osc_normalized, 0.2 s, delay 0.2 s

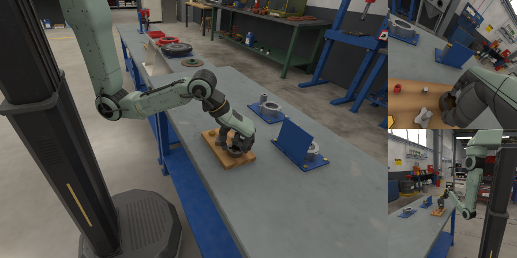R 444 -252 50, 0 0 -100, 85 -53 0, 33, tips 19 20 149, 19 90 150, 8 54 76, -14 51 68. Base. Camera 112 -688 518, 30 75 -60, 93 -36 1

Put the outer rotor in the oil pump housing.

[0.146, 0.095, 0.169, -0.079, -0.119, 0.098, 0.69, -0.006, -0.009, 0.000, 0.000, 0.000, 0.000, 0.000, 0.000, 0.000, 0.000, 0.000, 0.000, 0.000, 0.000, 0.000]
